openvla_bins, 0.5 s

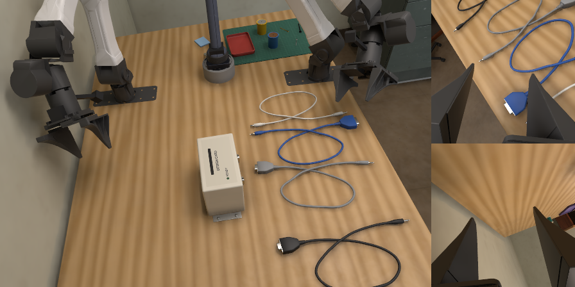R -285 12 821, 33 93 18, 94 -30 -17, 75. L 328 -112 842, -20 98 -8, -66 -7 75, 72. Camera 709, -10 -65 -76

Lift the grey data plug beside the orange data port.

128 128 128 128 128 128 255 68 154 111 148 167 185 207
